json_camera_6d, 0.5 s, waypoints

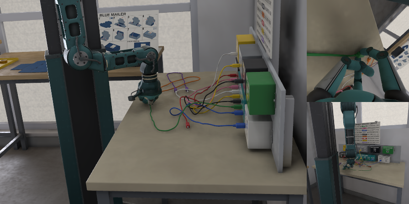R -17 2 1653, -3 52 85, -14 -85 51, 23, tips 0 29 107, 13 8 151, -13 8 150. Base. Camera 554, -7 -94 -33
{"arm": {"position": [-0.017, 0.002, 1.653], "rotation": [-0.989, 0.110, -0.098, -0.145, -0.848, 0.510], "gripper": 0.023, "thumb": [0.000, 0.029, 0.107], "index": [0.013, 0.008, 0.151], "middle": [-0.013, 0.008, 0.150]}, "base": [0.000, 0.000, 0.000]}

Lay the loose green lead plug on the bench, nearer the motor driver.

{"arm": {"position": [-0.020, -0.022, 1.594], "rotation": [-0.970, -0.009, 0.244, 0.132, -0.861, 0.491], "gripper": 0.009, "thumb": [0.000, 0.029, 0.107], "index": [-0.004, -0.003, 0.139], "middle": [0.004, -0.002, 0.139]}, "base": [0.000, 0.000, -0.001]}
